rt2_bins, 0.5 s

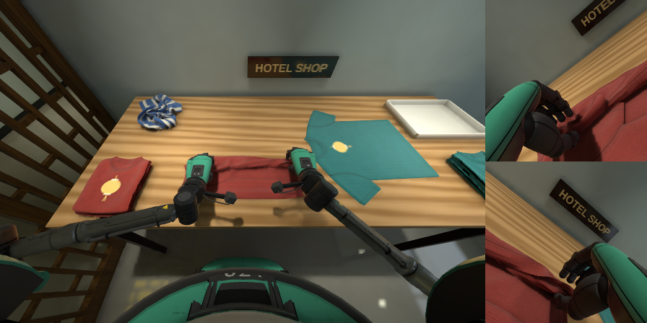R 475 -176 834, 49 0 -87, 87 -1 49, 24, tips 15 27 124, 21 66 125, 4 66 125, -13 66 122, -28 68 109. L 446 116 837, 50 0 -86, -86 -1 -50, 22, tips 15 -28 124, 21 -65 125, 4 -66 125, -12 -66 122, -28 -68 109. Base. Head 0 48. Camera 117 0 1322, 60 0 -80, 0 -100 0

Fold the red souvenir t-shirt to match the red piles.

0 113 117 136 128 129 129 182 128 127 128 128 129 128 128 129 128 128 129 128 128 129 128 99 129 131 128 128 128 180 128 129 128 128 126 128 128 127 128 128 127 128 128 127 128 128 128 128 128 128
